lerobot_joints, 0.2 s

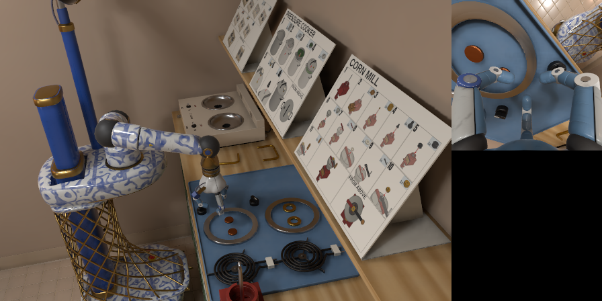R joints 95 67 76 89 -65 77 -115, 377 -406 49, 1 2 -100, -23 97 2, 44, tips 0 -30 133, 26 15 132, -26 15 132. Torso joints 551. Base. Camera 257 -1659 1034, 12 85 -52, 98 -18 -8
{"j1.pos": 94.6, "j2.pos": 66.8, "j3.pos": 75.9, "j4.pos": 88.8, "j5.pos": -64.9, "j6.pos": 77.5, "j7.pos": -115.1, "grip.pos": 31, "thumb_x.pos": 0.0, "thumb_y.pos": -30.1, "thumb_z.pos": 132.8, "index_x.pos": 26.0, "index_y.pos": 14.8, "index_z.pos": 132.4, "middle_x.pos": -26.1, "middle_y.pos": 15.3, "middle_z.pos": 132.1, "t1.pos": 551.0, "forward.pos": 0.0, "left.pos": 0.0, "turn_left.pos": 0.0}

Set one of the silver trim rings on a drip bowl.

{"j1.pos": 93.0, "j2.pos": 69.9, "j3.pos": 74.0, "j4.pos": 77.9, "j5.pos": -66.3, "j6.pos": 79.4, "j7.pos": -124.8, "grip.pos": 31, "thumb_x.pos": 0.0, "thumb_y.pos": -29.9, "thumb_z.pos": 132.7, "index_x.pos": 26.2, "index_y.pos": 14.9, "index_z.pos": 132.5, "middle_x.pos": -26.3, "middle_y.pos": 15.5, "middle_z.pos": 132.2, "t1.pos": 550.6, "forward.pos": 0.0, "left.pos": -0.1, "turn_left.pos": 0.0}
